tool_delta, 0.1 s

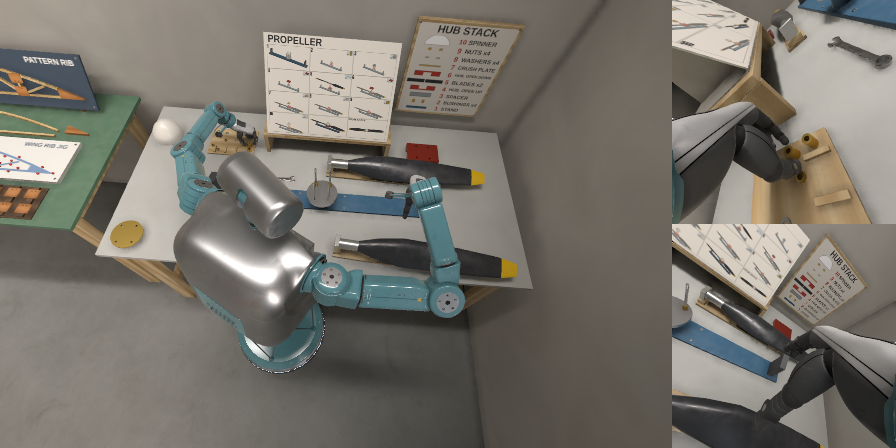R 270 845 545, 0 100 0, 32 0 95, 96, tips 15 -12 123, 21 106 124, 4 106 125. L -366 1169 1059, 0 100 0, -98 0 -19, 17, tips 15 -25 124, 15 -69 125, 6 -44 74. Base. Camera 1199, 4 88 47, 100 -4 0

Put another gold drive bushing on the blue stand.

R500500500 L500500500500500500499t500498500i500502500m500500500 B500500500
